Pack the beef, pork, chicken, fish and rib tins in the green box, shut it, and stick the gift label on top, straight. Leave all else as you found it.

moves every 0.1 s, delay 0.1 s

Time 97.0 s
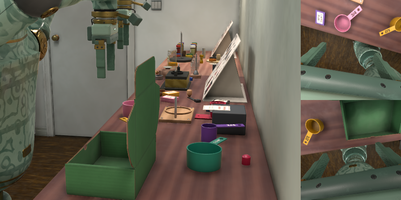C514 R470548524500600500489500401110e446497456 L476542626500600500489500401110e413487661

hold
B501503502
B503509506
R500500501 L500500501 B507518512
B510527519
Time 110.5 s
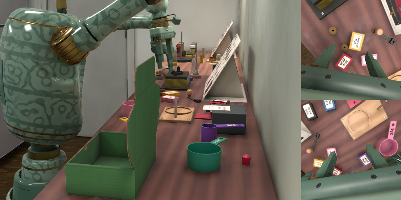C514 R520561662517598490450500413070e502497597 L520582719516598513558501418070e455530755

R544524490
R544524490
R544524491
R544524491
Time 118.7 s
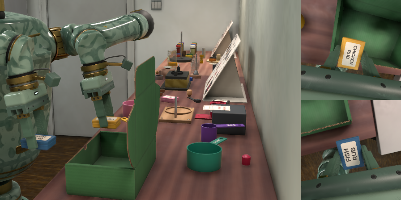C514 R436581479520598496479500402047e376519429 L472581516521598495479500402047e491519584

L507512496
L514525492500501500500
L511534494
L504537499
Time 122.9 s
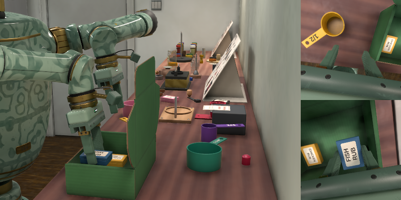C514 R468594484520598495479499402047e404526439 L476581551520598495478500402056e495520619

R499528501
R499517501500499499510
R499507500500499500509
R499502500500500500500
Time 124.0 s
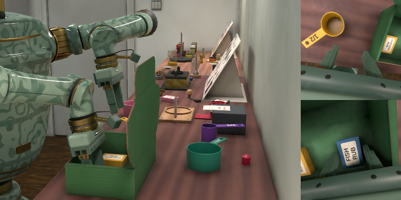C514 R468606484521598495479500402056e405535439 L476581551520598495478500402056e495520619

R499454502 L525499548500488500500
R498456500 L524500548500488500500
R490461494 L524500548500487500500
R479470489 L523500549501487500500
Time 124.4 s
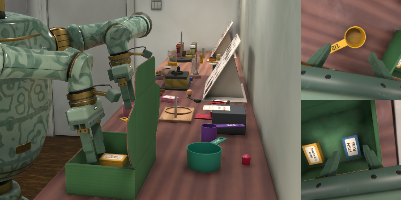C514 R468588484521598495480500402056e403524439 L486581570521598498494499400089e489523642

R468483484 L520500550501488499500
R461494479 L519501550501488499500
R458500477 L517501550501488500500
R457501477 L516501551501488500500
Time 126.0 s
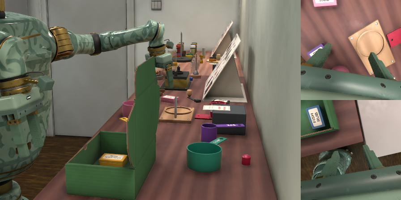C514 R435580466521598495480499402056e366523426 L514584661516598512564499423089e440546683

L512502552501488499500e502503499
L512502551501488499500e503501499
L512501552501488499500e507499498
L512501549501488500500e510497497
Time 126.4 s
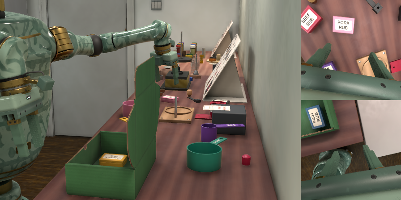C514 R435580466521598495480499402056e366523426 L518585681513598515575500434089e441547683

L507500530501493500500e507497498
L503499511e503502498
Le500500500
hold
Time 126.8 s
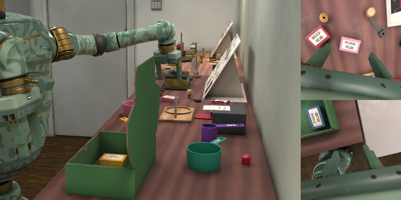C514 R436580466521598495480499402056e366523426 L521585694511598517582500442089e444546682

hold
hold
hold
hold
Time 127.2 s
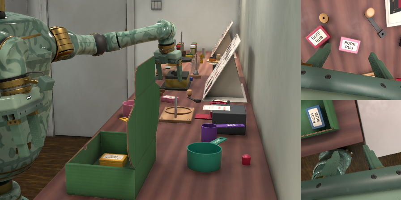C514 R435580466521598495480499402056e366523426 L521585694512598517582500442089e444546682

hold
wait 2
L500519500
L501538501e495507500
L501545501500501500500e496511499
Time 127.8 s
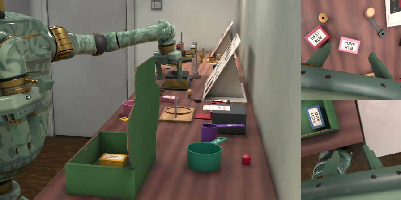C514 R435580466521598495480499402056e366523426 L521591694511598517582501443089e443547682

L500541500
R499500499 L499530500
L499518500500500499460
L500508500500500499460
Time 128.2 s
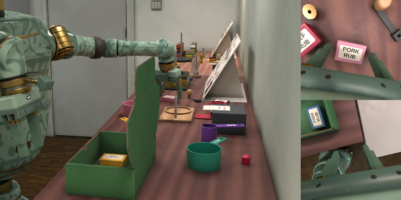C514 R435580466521598495479499402056e365523426 L522607695512598517581501442087e443549682

L499503500500500500460
L499502500500500500490
L499502500500500500490
L499502501500500500490
hold
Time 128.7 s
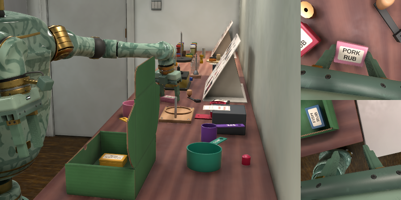C514 R435580466521598495480499402056e365523426 L522607694512598517581500442066e443549682

hold
hold
L499479500
L499456500e500496501
L499445498e504495500
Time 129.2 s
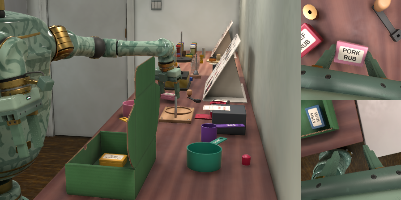C514 R435580466521598495480499402056e365523426 L522601695512598517581500442066e442549682

L498446493500501500500
L495458478500504500500
L491474462500507501500
L489487452500509501500e497498501
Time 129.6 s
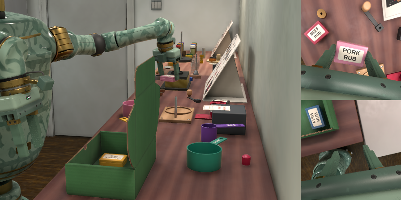C514 R435580466521598495480499402056e365523426 L520582688514598517579499439066e443546683

L488495447500510500500e497500501
L488498446499510500500e501498500
L487499446499510501500e505495499
L488498446499510501500e508495498
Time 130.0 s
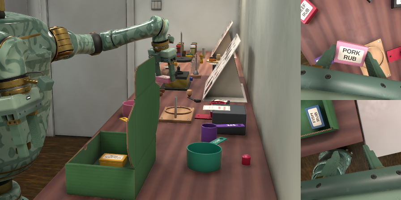C514 R435580466521598495480499402056e366523426 L515580665515598515569500428066e441545683

L488498445499510500500e512494497
L488498445500510500500e516493495
L487499446500510500500
L488498446499510500500
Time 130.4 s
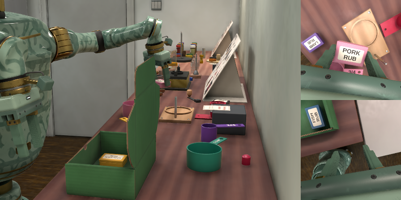C514 R435580466521598495480499402056e365523426 L509580639518598512557500418066e448542681

L487498445499510501500
L487498445500510501500
L488499445500510500500
L488499446499510500500
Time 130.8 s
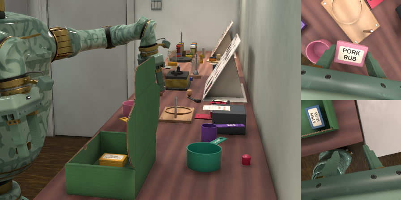C514 R435580466521598495480499402056e366523426 L504580616519598510544501410066e462536674

L487498445499510500500
L487498445499510500500e538485467
L488498445500510500500e537484462
L489498446500510500500e535484457
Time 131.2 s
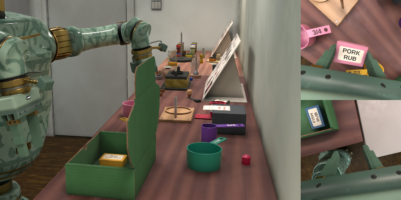C514 R435580466521598495480499402056e366523426 L500579595520598507532500405066e474532664

L488499446499510500500
L489499446499510500500
L489499446499510500500
L489499445499510500500
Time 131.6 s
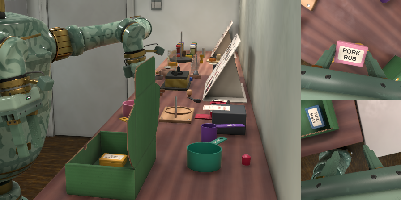C514 R435580466521598495480499402056e366523426 L495580572520598504518501402066e488526645

L490499445499510499500
L490500445499510500500
L491501444500510500500
L493501444499510500500
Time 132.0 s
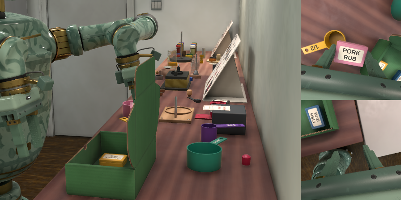C514 R435580466521598495480499402056e366523426 L491580545520598501502501400066e496523615

L495502445499510499500e501508449
L497503445499510499500e498512449
L499505444499510500500
L501507444499510500500
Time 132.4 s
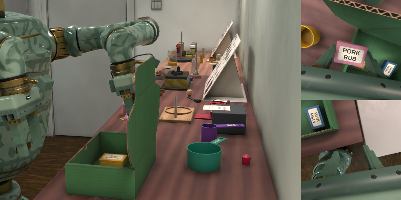C514 R435580466521598495480499402056e366523426 L489582524521598499489501401066e496525598

L503506450499509499500
L502503469
L500500489
L500499499499501500500
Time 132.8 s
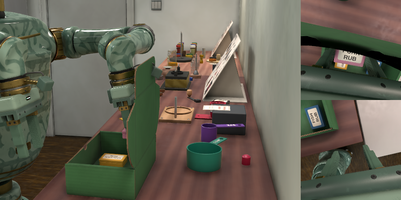C514 R435580466521598495480499402056e366523426 L490584507520598496480501402066e492530581

R500499501 L500499501
hold
hold
hold
L500518500
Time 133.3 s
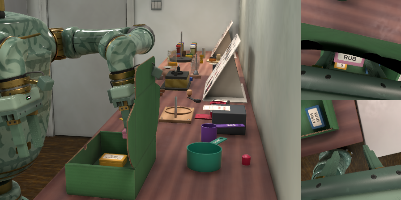C514 R435580466521598495480499402056e366523426 L490584507520598496479500402066e492530581

L500538500500499500500
L500546500
L500543500e499532500
L499530500
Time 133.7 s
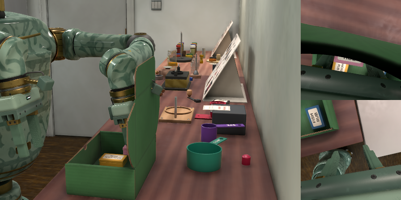C514 R435580466521598495480499402056e366523426 L490598507520598496480500402066e492539580

L500517501500500500510
L500508501500500500509
hold
L499500500
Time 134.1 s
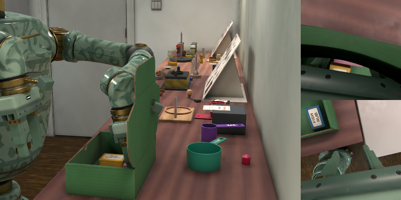C514 R435580466521598495480499402056e366523426 L490607507520598496480500402076e492546580

hold
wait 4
R508483492500498500500 L500480501
R517466483500495500500 L499460501
R521460480500494500500 L499451500
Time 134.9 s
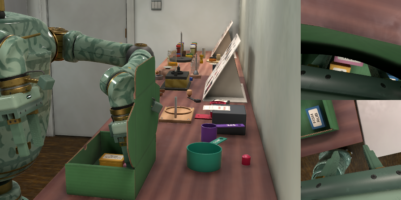C514 R437578465521598495481499402056e366522427 L490604507520598496480500402075e492544580

R520461480500494501500 L498454501500501500500
R520461479500494501500 L492460502500505500500
R521461480500495500500 L484470504500509500500
R520462480500495499500 L477483505500512500500
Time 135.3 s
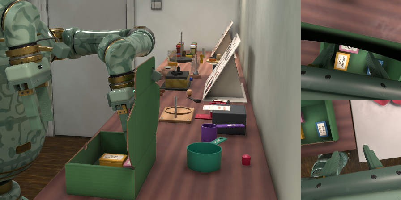C514 R446560456520598498490500400056e369516428 L489585507520598495476500403075e492531581

R521460480500494499500 L473494506500515500500
R521461480499494500500 L475500505500516500500e502507503
R520461480499495500500 L479500505500516500500
R520461479499495500500 L481500504501517500500
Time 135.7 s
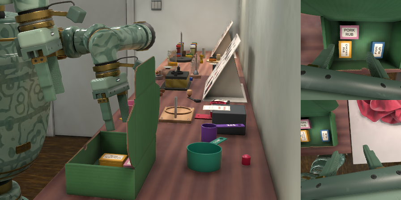C514 R456541446521598500500500400056e378508433 L477580510519598490454500411075e493530583

R520460479499495500500 L482500504501517500500
R520461480500495500500 L482500504500516500500
R519463481500495499500 L484500504500515500500
R512478489499497499500 L490500502500510500500
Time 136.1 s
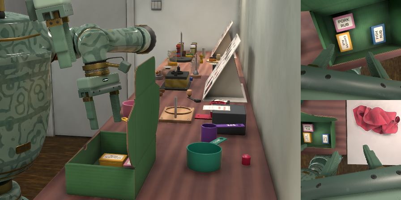C514 R465524436520598503508501400056e391500441 L470580511516598486433500426075e493532584

R504493496
R500499499499500500500 L498499500
R499500500
hold
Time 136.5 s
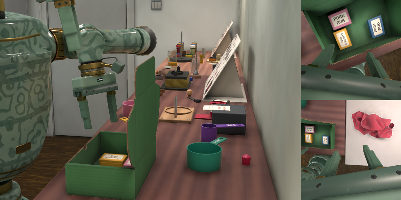C514 R467520434521598502511500401056e393500443 L468580511515598485429500430075e493532584

B501503505
B502508513
B504514523
B505520532
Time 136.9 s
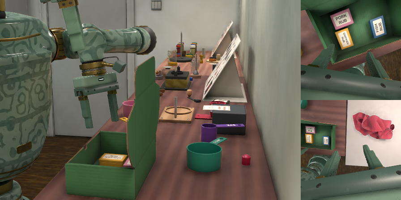C514 R470520437521598503512500401056e396500444 L469580514516598486430501429075e494532587

B507526541
B508530549
B509535556
B509539562
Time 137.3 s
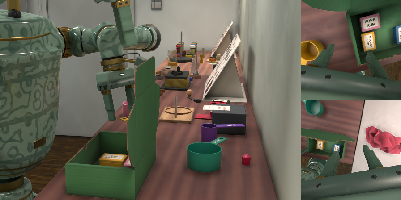C514 R493520458520598505524500403056e418500456 L483580535517598488439501421075e498532610

B510543569
B510546573
B510548576
B511550580
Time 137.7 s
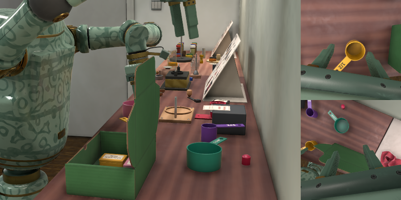C514 R528520506518598510546500411056e460500491 L501581578519598492459500409075e497532661

B511550580
B511551581
B511550580
B511548578
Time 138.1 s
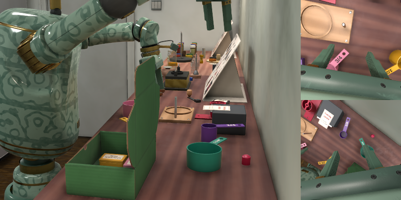C514 R551521557516598513564500423056e483500522 L508581621521598496480500402075e489532695

L499499499500500500500 B510547575
B510543569
B510541566
B509536558
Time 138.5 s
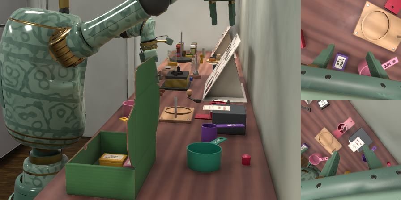C514 R561520614512598516580500440056e504500565 L505580667521598501503500400075e470532735

B508533552
B506527543
B505522535
B504516527
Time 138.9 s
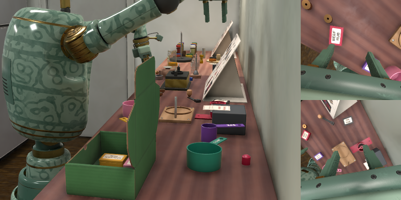C514 R560520659509598518589500454056e513500603 L496580701521598504520500402075e448532763

B503510517
B502505508
hold
L499499499
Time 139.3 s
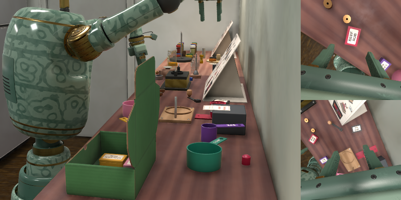C514 R559520670509598519591500458056e514500609 L493580710520598505524500403075e444532768

hold
hold
R504520503500500500533 L515509502500500500495
R508542505 L528517503
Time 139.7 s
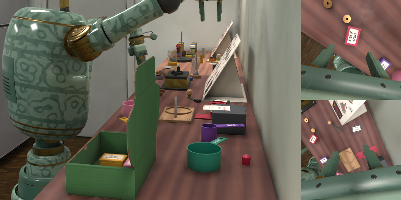C514 R559520670509598519591500458056e514500609 L493580709520598505524500403075e444532768

R511551506 L522514502
R510549507
R508547507
R508547506 L499499500
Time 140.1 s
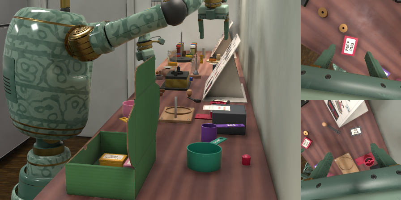C514 R564543673509598519591500458089e520514607 L501585710520598505524500403070e446537765

R509549506
R510549507
R509548507
R509548506
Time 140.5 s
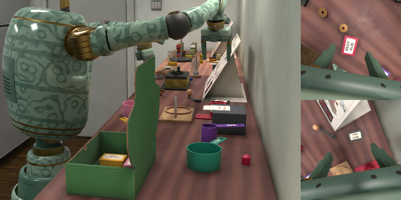C514 R568565676509598519591500458089e522525608 L501585710520598505524500403070e446537765

R509549506
R509544506e502519509
R505527504
R501508501
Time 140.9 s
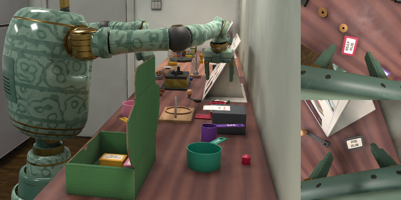C514 R572583678508598519591500458089e523533611 L501585710520598505524500403070e446537765

hold
hold
hold
hold
hold
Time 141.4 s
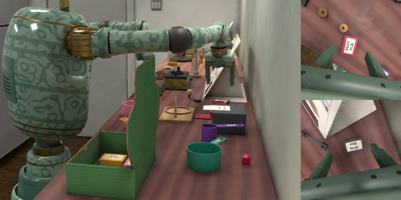C514 R572585679509598519591500458089e523534611 L501585710520598505524500403070e446537765

R499499501
hold
hold
hold
R501517498 L499519499
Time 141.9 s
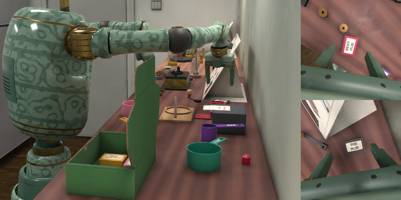C514 R572585679509598519591500458089e523534611 L501585710520598505524500403070e446537765

R503535497 L499538499
R503543497 L500546499e498536499
R501539499500499500500 L500541499e497533498
R499529499 L499530499
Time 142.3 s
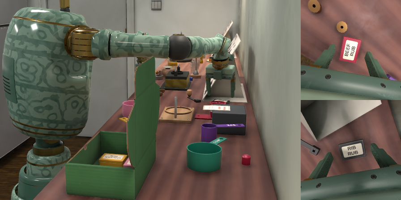C514 R574600678509598519591500458089e523540611 L501601710520598505524500403070e446546765

R499515499500500499460 L499516500500500500460
R499507499500500500460 L499508500500500500460
R500502500500500500460 L499503500500500500460
R500502500500500500490 L499502500500500500490
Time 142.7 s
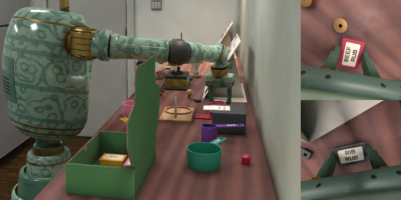C514 R573606678509598519591500458066e523545612 L501607710520598505524500403047e445553764

R500502500500500500490 L499502500500500500490
R500502500500500501490 L500502500500500500490
hold
hold
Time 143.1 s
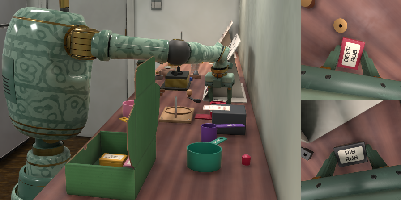C514 R573606678509598519591500458066e523545612 L501607710520598505524500403047e445553764

hold
R500478500 L499480500
R500455500 L499458500
R498441500500501500500 L499446499
R495441502500503500500e499469500 L500447499500498500500
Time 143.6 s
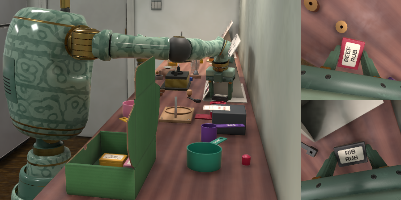C514 R574597678508598519591500458066e523540611 L501599710520598505524500403047e446547765

R490444506500506500500e498468501 L505458500500492500500
R485447511500509500500e497470503 L509472501500486500500
R480449515500511500500e496469507 L510486501500483500500
R478452517500513500500 L509496501500484500500
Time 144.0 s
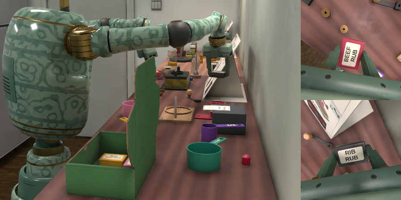C514 R570573681510598518587500451066e523527612 L503581710519598507535500407047e448532763

R478452520500514500500 L506499500500490499500
R478453521500514500500
R478453522500514499500
R478453522500513499500 L499499500500500500500
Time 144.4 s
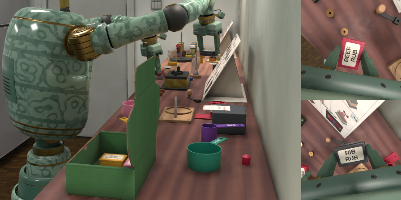C514 R560552689514598516575500434066e519514618 L506580710518598511550500413047e449529760

R478452523500514500500
R479454522500514500500
R479454522501513499500 L499500500
R480456521501513499500
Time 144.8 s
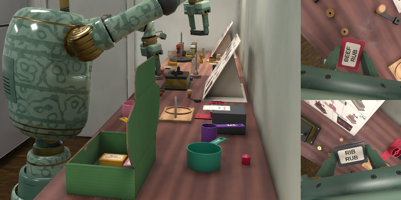C514 R550530700517598512558500418066e509498633 L506580710518598511550500413047e449529760

R487472513500508500500
R495491504
hold
hold
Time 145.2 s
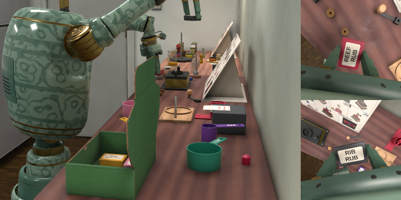C514 R545520705518598510550500413066e504494640 L506580710518598510550500413047e449529760

hold
hold
L499499500
R499500499
